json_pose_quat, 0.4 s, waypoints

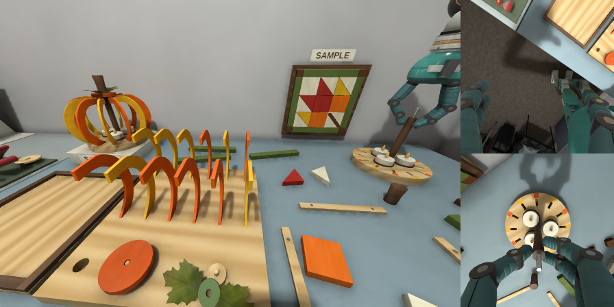R 342 -618 121, 0 0 -100, -84 -54 0, 12, tips 0 -15 144, 12 15 146, -12 12 145. L 299 371 316, 0 0 -100, 0 -100 0, 126, tips 0 75 145, 12 -74 147, -12 -74 147. Base. Head -25 29. Camera 190 -39 234, 79 -37 -48, -43 -90 0
{"right": {"position": [0.342, -0.618, 0.121], "rotation": [0.000, 0.878, -0.480, -0.001], "gripper": 0.012, "thumb": [0.000, -0.015, 0.144], "index": [0.012, 0.015, 0.146], "middle": [-0.012, 0.012, 0.145]}, "left": {"position": [0.299, 0.371, 0.316], "rotation": [0.001, 1.000, 0.001, 0.002], "gripper": 0.126, "thumb": [0.000, 0.075, 0.145], "index": [0.012, -0.074, 0.147], "middle": [-0.012, -0.074, 0.147]}, "base": [0.000, 0.000, 0.000], "head": [-0.441, 0.499]}

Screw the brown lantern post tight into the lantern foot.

{"right": {"position": [0.340, -0.617, 0.120], "rotation": [0.000, 0.989, -0.148, -0.001], "thumb": [0.000, -0.014, 0.145], "middle": [-0.012, 0.013, 0.145]}}
